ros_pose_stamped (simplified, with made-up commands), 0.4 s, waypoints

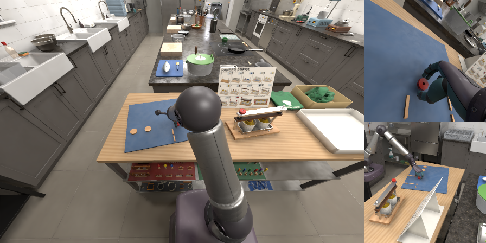R 573 188 880, 0 0 -100, 98 -17 0, 40, tips 15 19 125, 23 74 125, 7 74 125, -10 40 66, -21 39 60. Base. Head 0 48. Camera 21 155 1511, 67 0 -74, 0 -100 0
pose: {position: {x: 0.5728, y: 0.1879, z: 0.8804}, orientation: {x: -0.766, y: -0.643, z: 0.001, w: 0.000}}
gripper: {position: 0.0404}
thumb: {thumb_x: 0.0147, thumb_y: 0.0188, thumb_z: 0.1247}
index: {index_x: 0.0234, index_y: 0.0743, index_z: 0.1251}
middle: {middle_x: 0.0067, middle_y: 0.0742, middle_z: 0.1252}
ring: {ring_x: -0.0097, ring_y: 0.0399, ring_z: 0.0662}
little: {little_x: -0.0210, little_y: 0.0387, little_z: 0.0597}
base: {forward: 0.0000, left: 0.0000, turn_left: 0.000}
head: {pan: -0.002, tilt: 0.836}

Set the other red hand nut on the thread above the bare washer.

pose: {position: {x: 0.5734, y: 0.1877, z: 0.8780}, orientation: {x: -0.768, y: -0.640, z: -0.001, w: 0.001}}
gripper: {position: 0.0262}
thumb: {thumb_x: 0.0148, thumb_y: 0.0267, thumb_z: 0.1237}
index: {index_x: 0.0234, index_y: 0.0679, index_z: 0.1251}
middle: {middle_x: 0.0067, middle_y: 0.0662, middle_z: 0.1252}
ring: {ring_x: -0.0097, ring_y: 0.0398, ring_z: 0.0662}
little: {little_x: -0.0208, little_y: 0.0387, little_z: 0.0597}
base: {forward: 0.0000, left: -0.0006, turn_left: 0.000}
